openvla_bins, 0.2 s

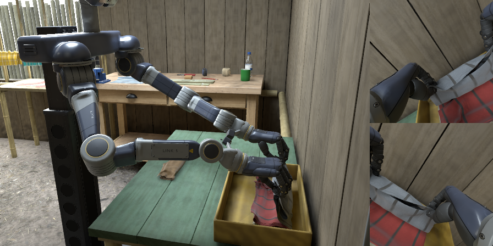R 276 189 907, 52 82 25, 84 -44 -32, 0, tips 14 39 124, 19 51 126, 4 52 125, -13 47 121, -28 49 109. L 327 133 1082, 47 88 4, -81 41 43, 0, tips 15 -39 124, 22 -51 126, 5 -52 125, -12 -47 122, -28 -49 109. Base. Camera 580, -2 -95 -30

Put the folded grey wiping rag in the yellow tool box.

128 131 129 128 128 128 0 128 128 128 128 128 128 128 128 128 128 128 128 128 128 128 128 131 129 128 128 128 0 128 128 128 128 128 128 128 128 128 128 128 128 128 128 128 128 128 128
